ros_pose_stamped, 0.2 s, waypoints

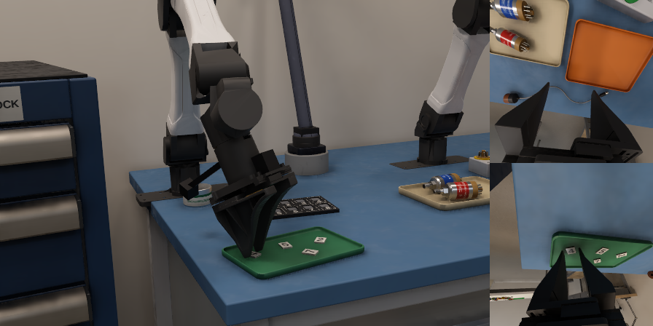R 454 -302 18, 36 25 -90, -57 82 0, 26. L 397 294 117, -4 -3 -100, 0 100 -3, 75. Camera 1193 -560 310, -92 32 -21, 33 94 -4
right_pose: {position: {x: 0.4538, y: -0.3023, z: 0.0175}, orientation: {x: -0.290, y: 0.930, z: 0.069, w: 0.217}}
right_gripper: {position: 0.0260}
left_pose: {position: {x: 0.3974, y: 0.2938, z: 0.1174}, orientation: {x: 0.000, y: -1.000, z: 0.015, w: 0.019}}
left_gripper: {position: 0.0750}

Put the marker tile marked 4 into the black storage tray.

right_pose: {position: {x: 0.4544, y: -0.3023, z: 0.0176}, orientation: {x: -0.290, y: 0.930, z: 0.069, w: 0.217}}
right_gripper: {position: 0.0130}
left_pose: {position: {x: 0.3974, y: 0.2938, z: 0.1174}, orientation: {x: -0.001, y: -1.000, z: 0.015, w: 0.019}}
